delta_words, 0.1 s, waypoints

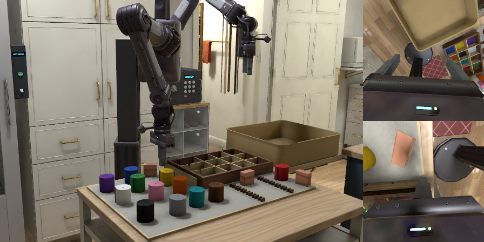R -70 480 1481, 0 100 1, -56 -1 83, 0. L 300 150 1818, 0 100 0, 2 0 -100, 110. Base. Camera 523, 0 21 98, 100 -1 0

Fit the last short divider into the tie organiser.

R right 21 near 31 tipaway 0 L right 0 tipaway 0 B500500500
